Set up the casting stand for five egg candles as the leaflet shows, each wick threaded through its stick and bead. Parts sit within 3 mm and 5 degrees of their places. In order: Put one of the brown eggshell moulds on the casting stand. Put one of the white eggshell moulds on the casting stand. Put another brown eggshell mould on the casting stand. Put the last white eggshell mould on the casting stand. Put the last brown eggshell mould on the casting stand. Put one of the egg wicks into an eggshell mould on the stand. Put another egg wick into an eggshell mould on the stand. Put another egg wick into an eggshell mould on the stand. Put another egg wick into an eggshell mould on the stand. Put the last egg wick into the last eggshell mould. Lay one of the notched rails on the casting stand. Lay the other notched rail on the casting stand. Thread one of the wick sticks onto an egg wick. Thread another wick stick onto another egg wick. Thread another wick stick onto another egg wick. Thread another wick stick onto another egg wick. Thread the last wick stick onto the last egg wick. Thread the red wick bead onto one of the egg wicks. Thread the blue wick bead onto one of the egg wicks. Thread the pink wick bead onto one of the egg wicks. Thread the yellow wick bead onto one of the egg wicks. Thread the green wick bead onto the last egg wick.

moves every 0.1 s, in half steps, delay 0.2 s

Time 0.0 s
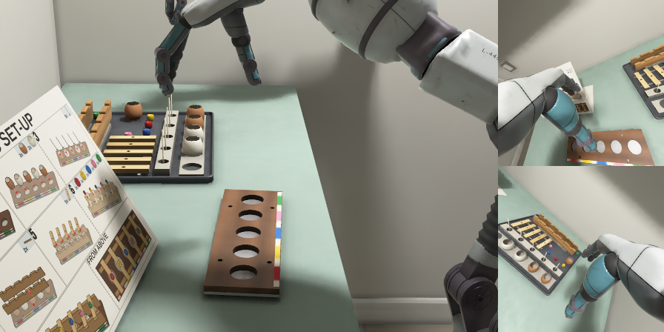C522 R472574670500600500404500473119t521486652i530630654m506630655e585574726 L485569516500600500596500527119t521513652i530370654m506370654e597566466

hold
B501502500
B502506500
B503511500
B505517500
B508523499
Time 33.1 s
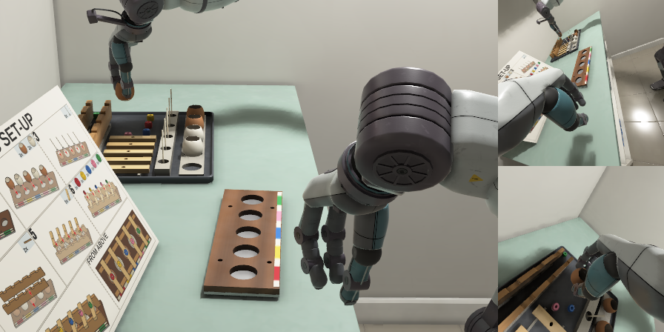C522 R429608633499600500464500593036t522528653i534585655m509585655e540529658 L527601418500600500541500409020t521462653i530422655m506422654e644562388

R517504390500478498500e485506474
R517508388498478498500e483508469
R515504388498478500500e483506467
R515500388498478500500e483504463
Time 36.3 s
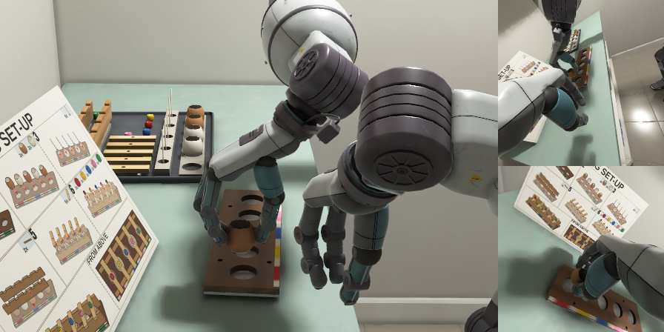C522 R499616472500600500400500506036t522528653i534585655m509585655e525543585 L527601418500600500541500409020t521462653i530422655m506422654e644562388

R502504500
R500502500
hold
hold
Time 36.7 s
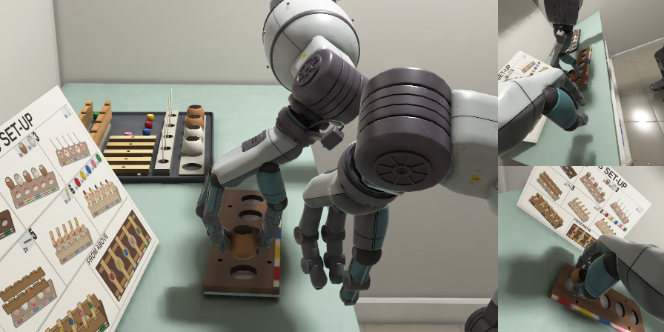C522 R499617472500600500400500505036t522528653i534585655m509585655e525543585 L527601418500600500541500409020t521462653i530422655m506422654e644562388

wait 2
R500504500
R500510500
R502518500
R502522500502500498500
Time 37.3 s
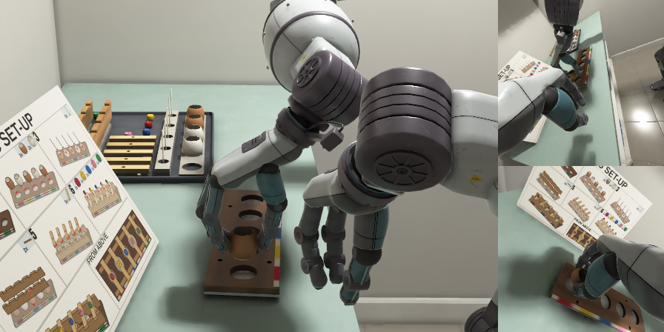C522 R499618472500600500400500505036t522528653i534585655m509585655e526544585 L527601418500600500541500409020t521462653i530422655m506422654e644562388

R500526500
R500528500
R502528502e504508498
R500522502
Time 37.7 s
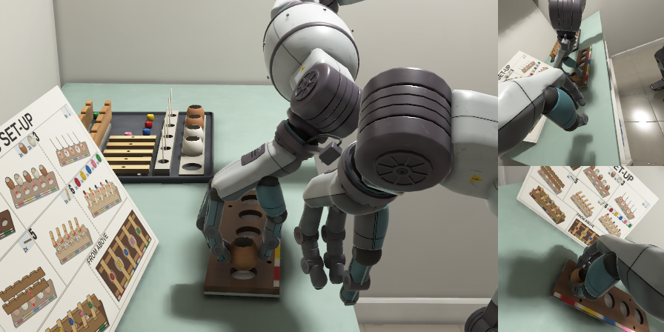C522 R500625472501600501400501505036t522528653i534585655m509585655e527547584 L527601418500600500541500409020t521462653i530422655m506422654e644562388

R498512500
R500510500
hold
hold
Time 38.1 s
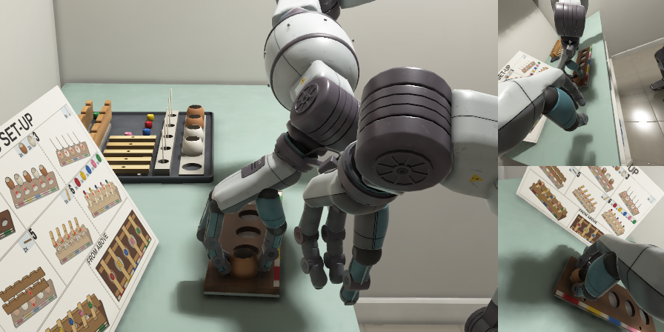C522 R500627472501600501400501505036t522528653i534585655m509585654e527547584 L527601418500600500541500409020t521462653i530422655m506422654e644562388

Rt501502500i500499500m500499500
Rt500499500i500499500m500499500
Ri500501500m500501500
Rt500499500
Rt500499500i500502500m500502500
Rt500499500i500502500m500502500
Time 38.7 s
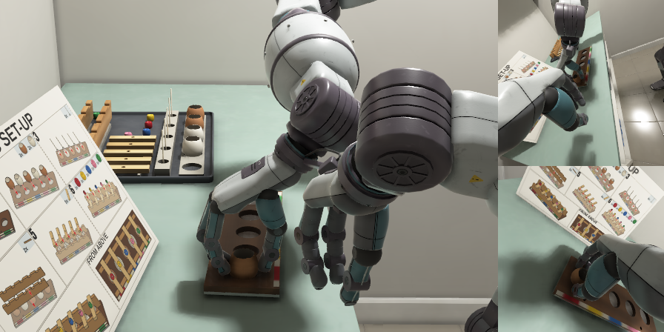C522 R500628472501600501400501505039t522527653i534586655m509586655e527548584 L527601418500600500541500409020t521462653i530422655m506422654e644562388

Rt500495500i500505500m500505500
R500498500t500494500i500508500m500507500
R500492500t500496500
R500484500t500499500
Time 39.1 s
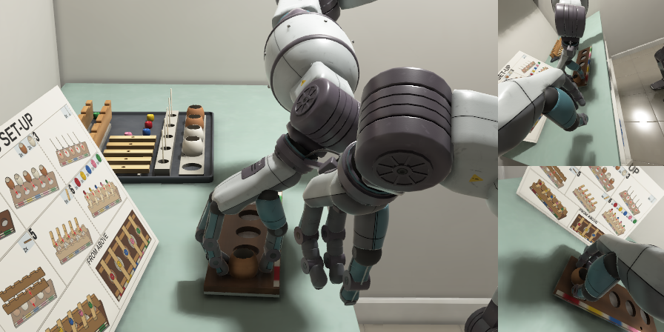C522 R500628472501600501400501505048t521523653i534591655m509591655e527548584 L527601418500600500541500409020t521462653i530422655m506422654e644562388

R500470504
R500460510500498500500
R499456524500494500500e487470532
R499456540500490500500e486466552
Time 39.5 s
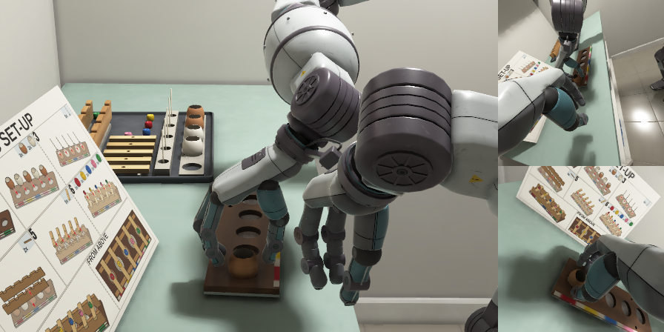C522 R500622473501600500400501505052t521521653i534595655m509594655e526545586 L527601418500600501541500409020t521462653i530422655m506422654e644562388

R496462560500484500500e490468576
R494470576500480498500e495470594
R493484592500476498500e501474612
R493494602500474498500e508476624
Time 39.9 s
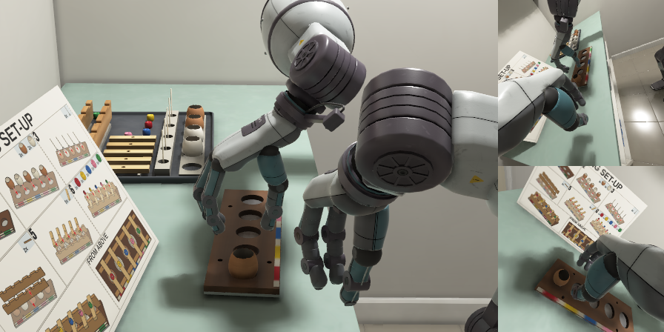C522 R499613485500600500400500493052t521522653i534595655m509594655e524538602 L527601418500600501541501409020t521462653i530422655m506422654e644562388

R493498606500472500500e518478629
R493498608500472500500e526474629
R495500608500472498500e534474627
R495502608500472498500e542474623
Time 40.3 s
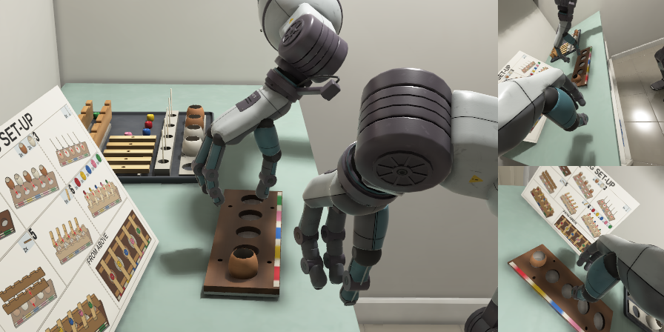C522 R498612508499600501404499473052t521522653i534595655m509594655e527533629 L527601418500600501541501409020t521462653i530422655m506422654e644562388

R491500606500472498500e548470618
R487500606500472498500e553468612
R481500605500472498500e555468604
R475502603500470498500e553466594
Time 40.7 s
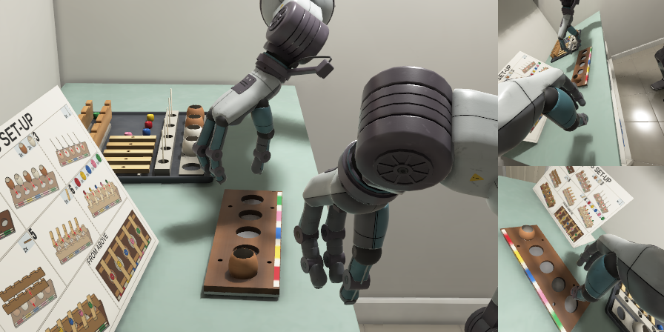C522 R496612531499600501412500453052t521522653i534595655m509594655e537527654 L527601418500600501541501409020t521462653i530422655m506422654e644562388

R467500601498470500500e554464582
R461500601498470500500
R457498601500472498500
R457502599500472498500
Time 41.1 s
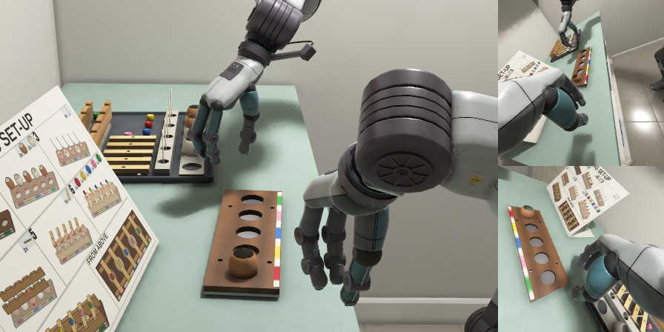C522 R489612553499600500425499434052t521522653i534595655m509594655e549519672 L527601418500600500541501409020t521462653i530422655m506422654e644562388

R455500591500472498500
R455498587500474498500e523474527
R457500585500474498500e519484521
R459502585500474498500e519500519
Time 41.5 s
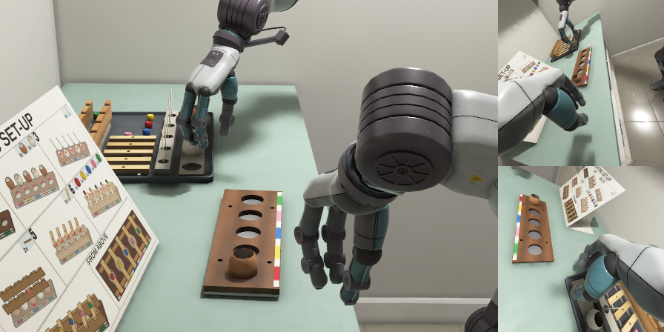C522 R480612573499600500440500420052t521522653i534595655m509594655e556514680 L527601418500600500541500409020t521462653i530422655m506422654e644562388

R462504581500476500500e518510515
R468512571500478500500e510516508
R474516557500482500500
R481516541500486498500
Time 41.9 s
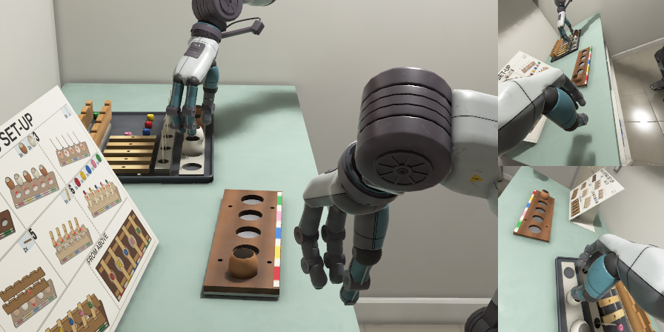C522 R472613591499600500456499410052t521522653i534595655m509594655e560515684 L527601418500600500541500409020t521462653i530422655m506422654e644562388

R485510526500492500500
R494512512
R500512506502498500500
hold
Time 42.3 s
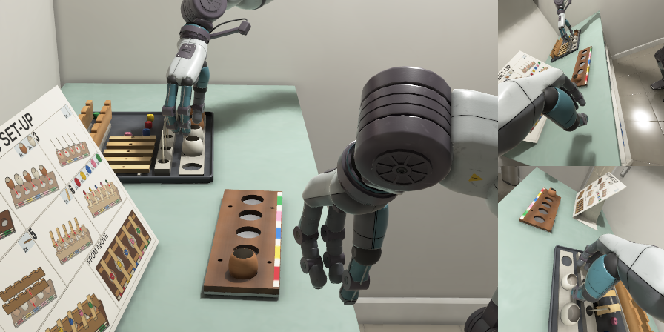C522 R469616597499600499462499408052t521522653i534595655m509594655e560518684 L527601418500600500541500409020t521462653i530422655m506422654e644562388

hold
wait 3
R504508498
R508516494500502500500
R510528494
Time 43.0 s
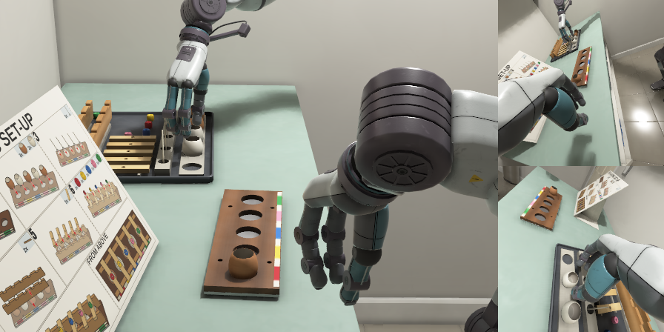C522 R469617597499600500462500407052t521522653i534595655m509594655e560518684 L527601418500600500541500409020t521462653i530422655m506422654e644562388

R508534494498502500500
R504536496
R500532500500500500500
R500522500
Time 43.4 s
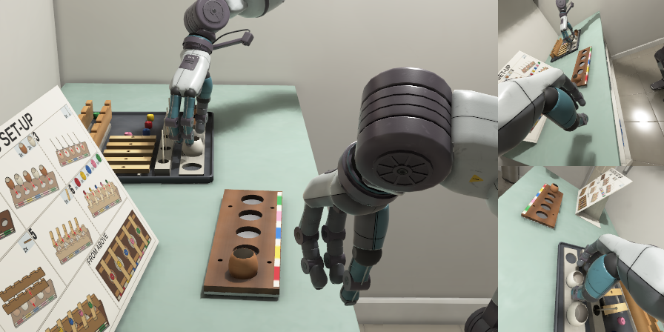C522 R471623596500600499461499408052t521522653i534595655m509594655e559521683 L527601418500600500541500409020t521462653i530422655m506422654e644562388

R500514500t500503500i500497500m500498500e494500494
R500506500t500506500i500494500m500495500
Rt500506500m500495500
R502504500t500505500i500494500m500495500
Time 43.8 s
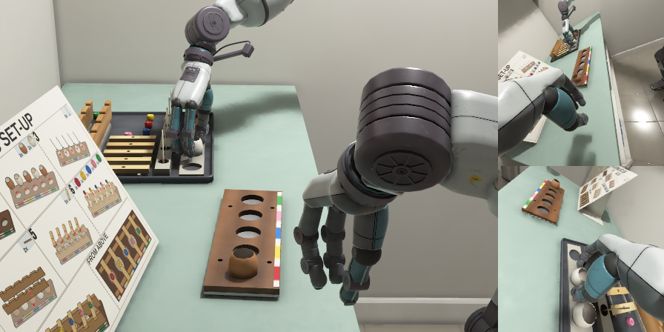C522 R471627596500600499461499408050t522523653i534593655m509593655e559522682 L527601418500600500541500409020t521462653i530422655m506422654e644562388

Rt500504500i500494500m500495500
Rt500504500i500494500m500495500
Rt500499500i499500500m500495500
Rt500504499i499498499m500499499
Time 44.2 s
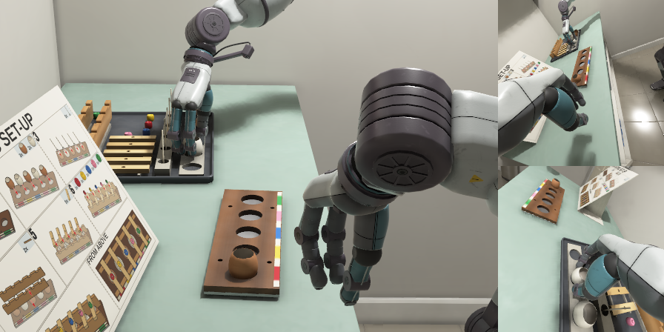C522 R471628596500600499461499408038t522528654i534586655m509587655e558522682 L527601418500600500541500409020t521462653i530422655m506422654e644562388

Rt500505499
Rt500507499i500496499m500499499
Ri500497500
R500498500t500505499
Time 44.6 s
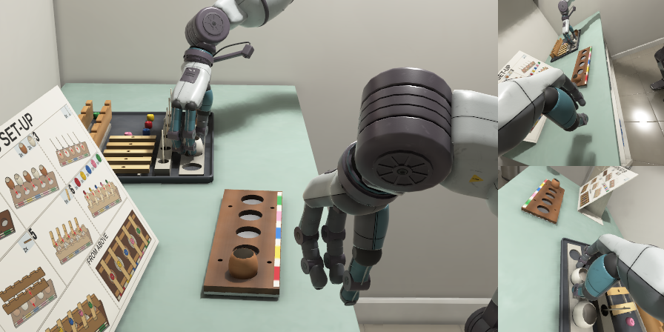C522 R471628596500600499461499408038t521528653i534586655m509586654e558522682 L527601418500600500541500409020t521462653i530422655m506422654e644562388

R500492500
R500482500
R502470496
R504462490500504500500
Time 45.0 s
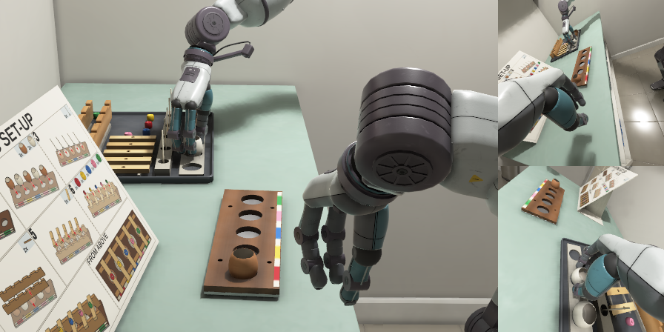C522 R471626596500600499461499408037t521528653i534586655m509586654e559521682 L527601418500600500541500409020t521462653i530422655m506422654e644562388

R507458474500508500500
R511458456500514498500
R516464438500520498500e486468492
R520476425500524500500e478466483
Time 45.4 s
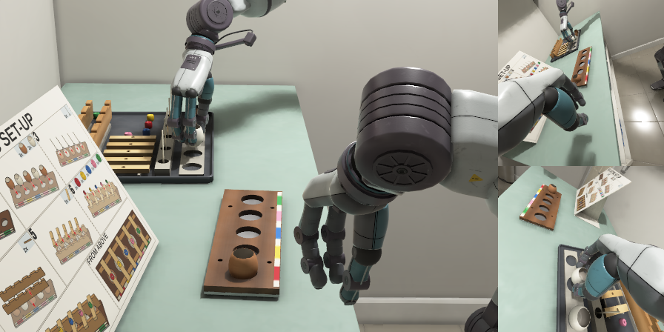C522 R472618592500600499457499410037t521528653i534586655m509586654e559517683 L527601418500600500541500409020t521462653i530422655m506422654e644562388

R523488417500526500500e475484477
R523498415502528500500e477514475
R525506409502530500500e477542473
R527506401500534502500
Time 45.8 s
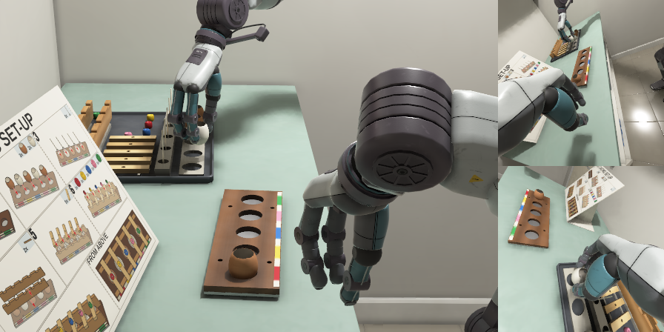C522 R477614576500600500441500419037t521528653i534586655m509586654e554514679 L527601418500600500541500409020t521462653i530422655m506422654e644562388

R527506395498536502500
R527502391500536502500
R529506391500536500500
R529506391500536502500e448542416
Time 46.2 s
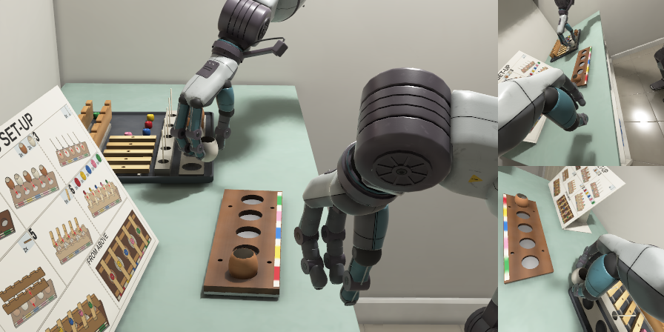C522 R482615554501600500423500436037t521528653i534586655m509586654e546524668 L527601418500600500541500409020t521462653i530422655m506422654e644562388

R529506391500536502500e447538404
R531508391502536500500e449540394
R531508391502536500500e453542385
R531508391502536500500e458542377
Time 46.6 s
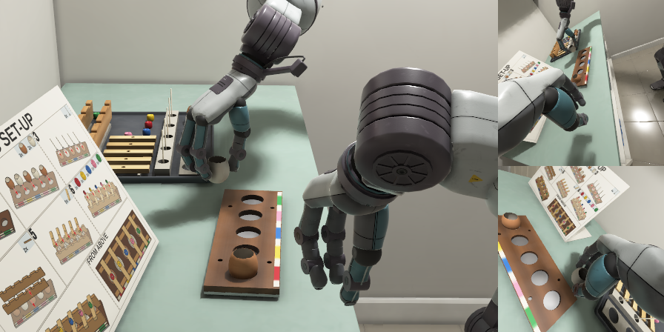C522 R490616527501600500407501462037t521528653i534586655m509586654e535533648 L527601418500600500541500409020t521462653i530422655m506422654e644562388

R531508393502534500500e464540373
R529508395502534500500e472538371
R527510407502530500500e482534379
R524512421502526500500e489528396
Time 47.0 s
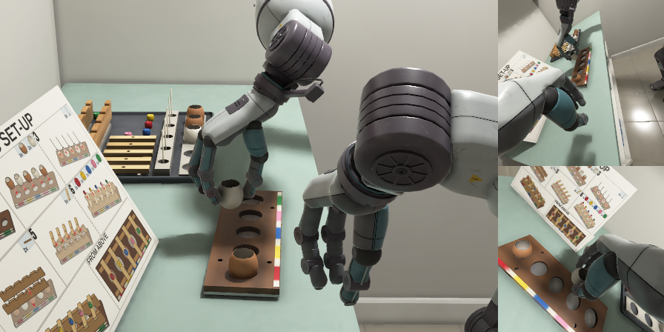C522 R495617507501600500401501484037t521528653i534586655m509586654e528541622 L527601418500600500541500409020t521462653i530422655m506422654e644562388

R518514441502520500500e497522416
R513514456502514500500
R509512474500508500500
R504512488500504500500
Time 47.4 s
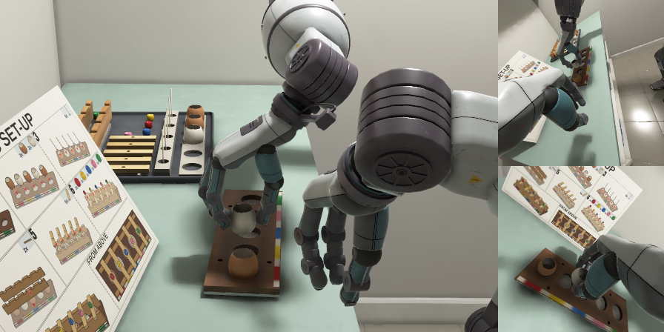C522 R500620491501600500400501502037t521528653i534586655m509586654e527546604 L527601418500600500541500409020t521462653i530422655m506422654e644562388

R500506498t501505499
R500504500
hold
R500502500
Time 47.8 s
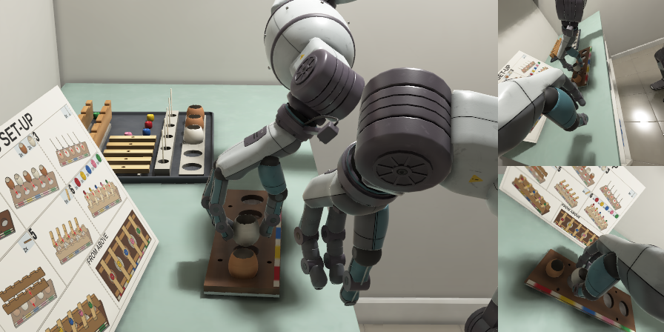C522 R501621488501600500400501505037t521528653i534586655m509586654e527548601 L527601418500600500541500409020t521462653i530422655m506422654e644562388

hold
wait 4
R500504500
R502510500500500502500
R502516500
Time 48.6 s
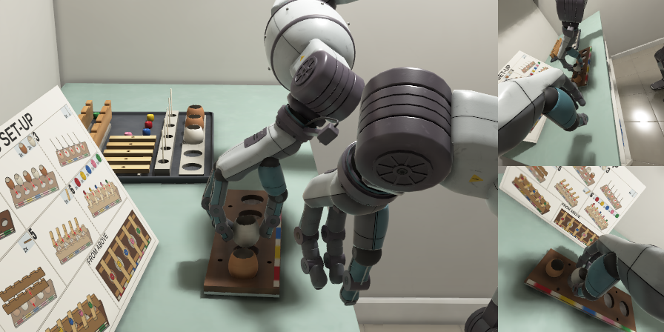C522 R501622488501600500400501505037t522528653i534586655m509586654e527548601 L527601418500600500541500409020t521462653i530422655m506422654e644562388

R502522500
R500522500
R500516500
R500508500
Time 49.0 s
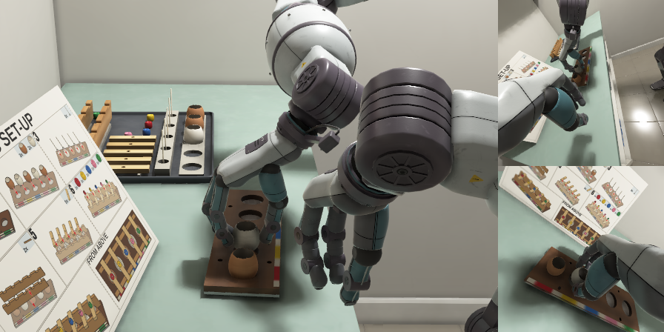C522 R501626489500600501400500505037t522528653i534586655m509586654e528551601 L527601418500600500541500409020t521462653i530422655m506422654e644562388

R500506500
hold
hold
hold
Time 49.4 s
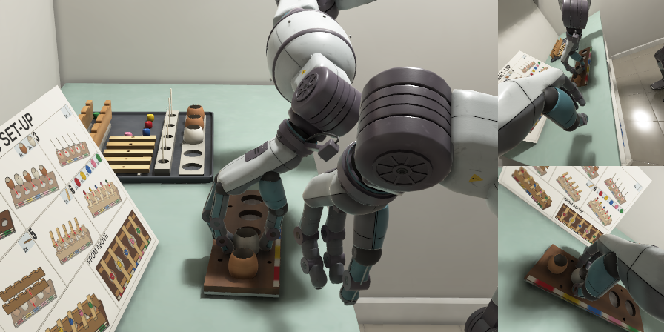C522 R501628489500600500400500505037t522528653i534586655m509586654e528551601 L527601418500600500541500409020t521462653i530422655m506422654e644562388

Rt501504500m500499500
Rt500501500i500499500
Rt500499500i500501500m500501500
hold
Rt500499500i500501500m500501500
Rt500499500i500502500m500501500
Rt500497500i500504500m500503500
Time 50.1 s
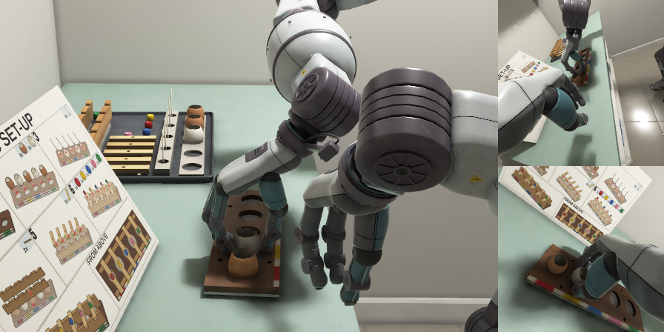C522 R501628489500600500400500505040t521527653i534587655m509587655e528551601 L527601418500600500541500409020t521462653i530422655m506422654e644562388

R500500500t500493500i500510500m500507500
R500494500t500492500i499510500m500506500e496490500
R500484500t500495500i499508499
R498468502t500501500i500501499
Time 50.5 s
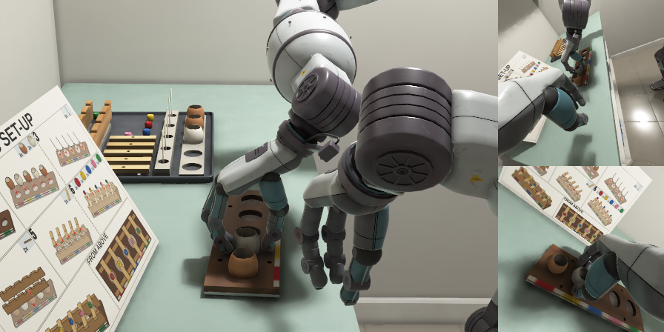C522 R501628489500600500400500505050t521522653i534593655m509592655e528551601 L527601418500600500541500409020t521462653i530422655m506422654e644562388

R498460510500502500500i500498500
R495456524500504500500i500497500
R493458540500508500500e493474536
R490462558500510500500e496474550
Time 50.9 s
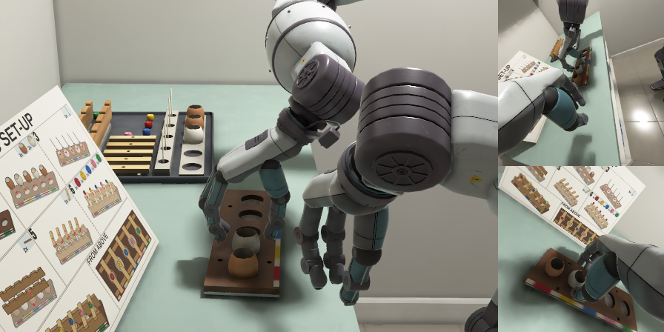C522 R500621490500600500400500506053t521521653i534596655m509594655e527547604 L527601418500600500541500409020t521462653i530422655m506422654e644562388

R486468574500512500500e502480562
R483482590500516498500e508488574
R481494601500518498500e514492580
R481500605502518500500e518492583
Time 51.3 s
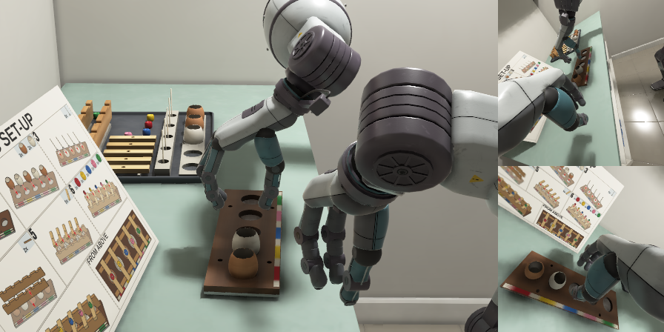C522 R497613506500600499401500516052t521522653i533595654m509594655e527543617 L527601418500600501541501409020t521462653i530422655m506422654e644562388

R481498605502518500500e522488581
R481500603500518498500e524490579
R481500603500518498500e526488579
R481502605502518500500e530488577
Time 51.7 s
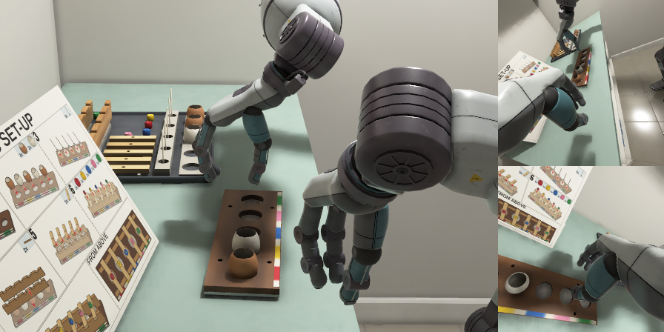C522 R494612527500600500404500528052t521522653i533595654m509594655e532541636 L527601418500600501541501409020t521462653i530422655m506422654e644562388

R479498605502518500500e532484575
R481498605500518500500e534484573
R481500605500518500500e536486569
R481500605502520500500e538484565
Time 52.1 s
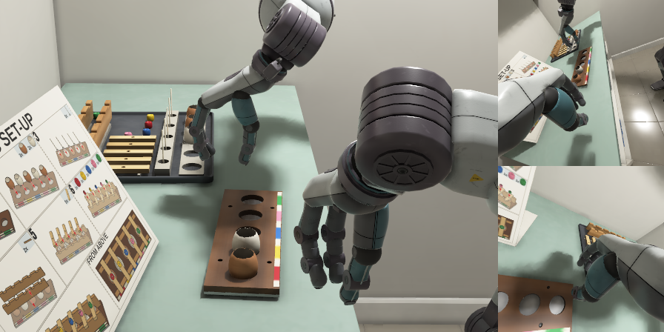C522 R489612553500600499409500542052t521522653i533595654m509594655e539538653 L527601418500600501541501409020t521462653i530422655m506422654e644562388

R479498605502520500500e538482563
R481500605500518500500e540482561
R481502605500518500500e542482559
R479496605500518500500e542480555
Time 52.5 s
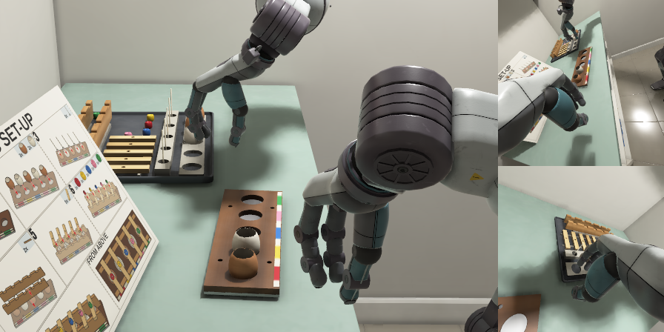C522 R485612573500600500415500553052t521522653i533595654m509594655e548534667 L527601418500600501541501409020t521462653i530422655m506422654e644562388

R481498605502518498500e540482551
R483502606502518500500e541484547
R481498603500518502500e541482545
R481498605500518500500e541480541
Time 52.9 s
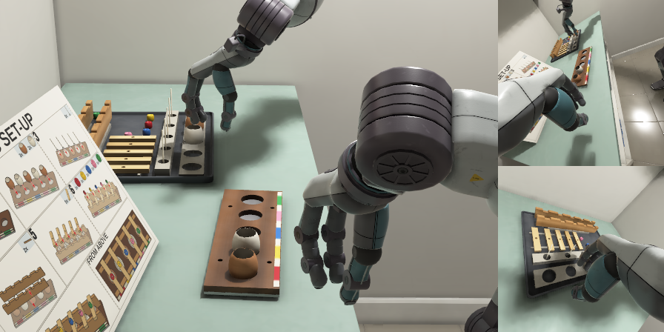C522 R481612596500600500424501564052t521522653i533595654m509594655e557530679 L527601418500600501541500409020t521462653i530422655m506422654e644562388

R483500606500518500500e537484535
R479496605500518500500e537482533
R481500605502518500500e533486529
R481500603502518500500e531486527
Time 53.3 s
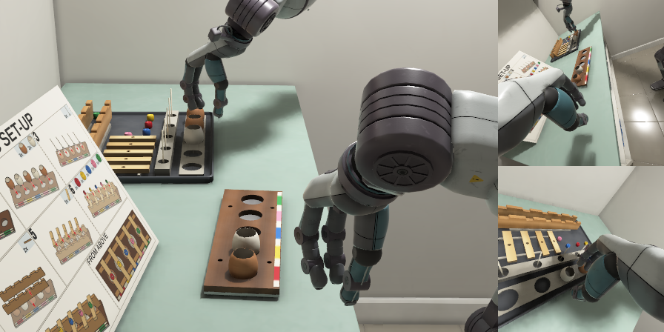C522 R477612619500600499433501574052t521522653i533595654m509594655e566526687 L527601418500600500541500409020t521462653i530422655m506422654e644562388

R483504598500518500500e527488523
R483506586500516502500
R486510572500512502500
R490516556502510500500
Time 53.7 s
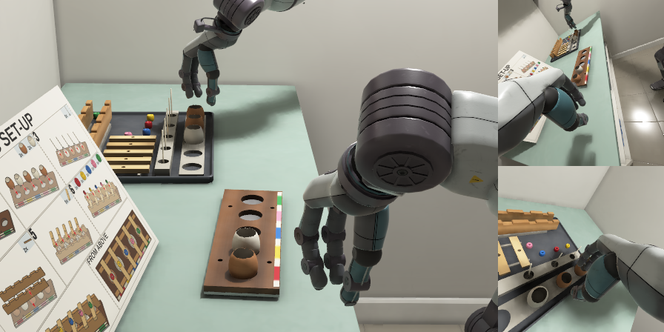C522 R473612641500600499444501583052t521522653i533595654m509594655e572523692 L527601418500600500541500409020t521462653i530422655m506422654e644562388

R493516538502506500500
R495514520
R498510510500502500500
hold
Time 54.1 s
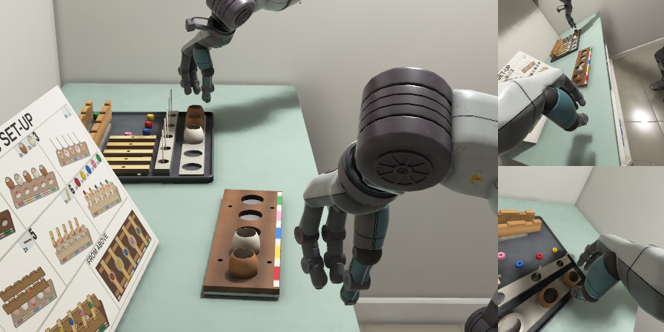C522 R471615652500600500449500586052t521522653i533595654m509594655e573524693 L527601418500600500541500409020t521462653i530422655m506422654e644562388

hold
hold
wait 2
R496510498
R492518496
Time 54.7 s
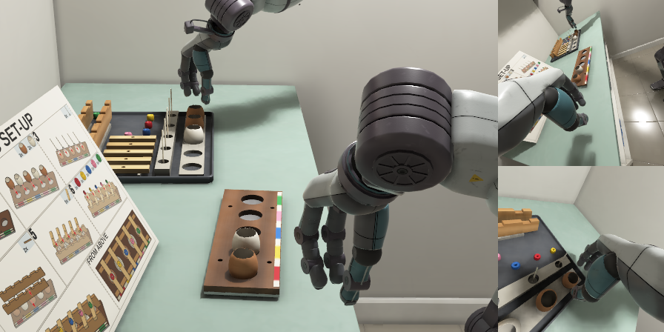C522 R470616653500600499450501586052t521522653i533595654m509594655e573524693 L527601418500600500541500409020t521462653i530422655m506422654e644562388

R490530496502500502500
R492536496
R496538498500500500500
R498532500
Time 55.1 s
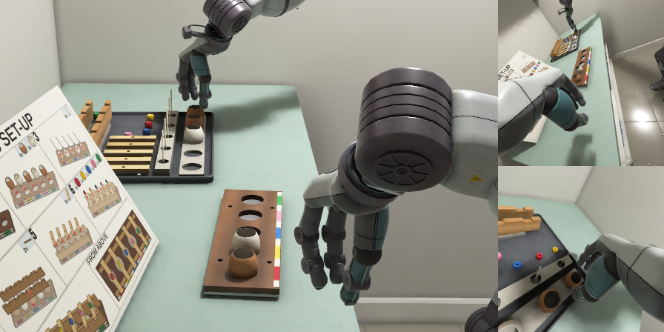C522 R469621652500600500450500586052t521522653i533595654m509594655e571527691 L527601418500600500541500409020t521462653i530422655m506422654e644562388

R500522500
R500512500t500501500i500499500m500498500
R500504500t500505500i500496500m500495500
R500504500m500495500
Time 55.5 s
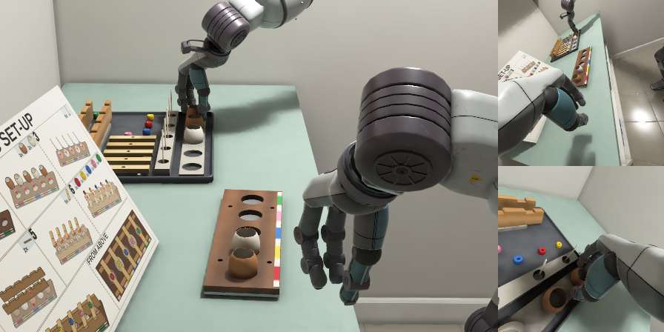C522 R469627652500600500450500586052t521522653i533595654m509594655e570529690 L527601418500600500541500409020t521462653i530422655m506422654e644562388

Rt500504500i500496500m500495500
Rt500504500i500496500m500495500
Rt500504500i500496500m500495500
Rt500504500i500496500m500495500
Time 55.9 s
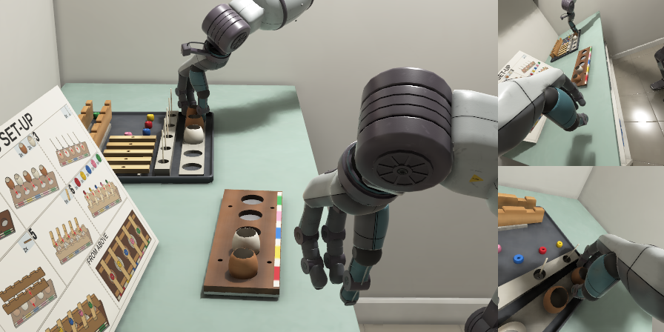C522 R468628652500600500450500586042t521527653i533590654m509588655e570529690 L527601418500600500541500409020t521462653i530422655m506422654e644562388

Rt500499500i500496501m500500499
Ri500496500m500501499
Rt500504499i500501500m500498499
Rt500507499i500501499m500496500
